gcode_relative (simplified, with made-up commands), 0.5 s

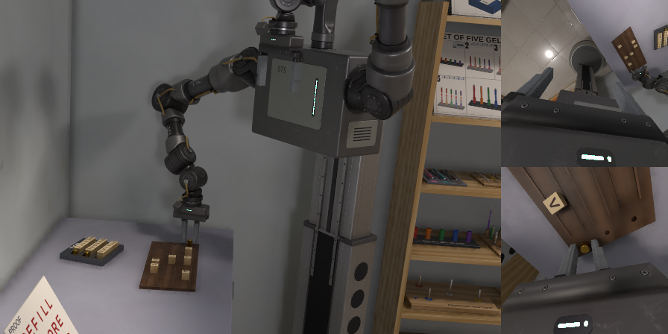R 177 -392 787, 0 0 -100, 60 -80 0, 26. L 299 105 1378, 0 0 -100, 0 -100 0, 110. Camera 1383 1297 1562, -63 -74 -24, -77 63 8

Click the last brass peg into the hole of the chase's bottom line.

T1 G91 G1 X-0.6 Y-0.3 Z-1.7 A0.0 B0.0 C0.0 S0.4
